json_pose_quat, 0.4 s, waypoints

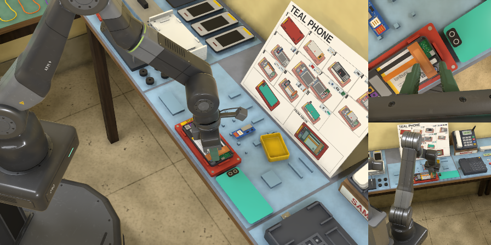R 585 105 47, 17 5 -98, 30 -95 0, 31. Base. Camera 696 -681 1087, -16 63 -76, 97 24 0
{"arm": {"position": [0.585, 0.105, 0.047], "rotation": [0.013, -0.984, -0.151, -0.088], "gripper": 0.031}, "base": [0.000, 0.000, 0.000]}

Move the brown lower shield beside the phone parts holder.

{"arm": {"position": [0.577, 0.105, 0.047], "rotation": [0.016, -0.926, -0.376, -0.033]}}
